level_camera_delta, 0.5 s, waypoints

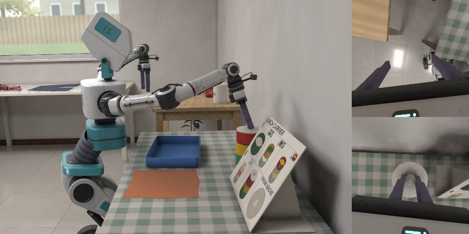R 319 385 1511, 34 94 -4, -12 0 -99, 31. L -208 322 2293, 0 100 0, 31 0 -95, 128. Base. Camera 571, -1 22 98, 100 3 0

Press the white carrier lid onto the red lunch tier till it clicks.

R500505500500500500529 L500501500
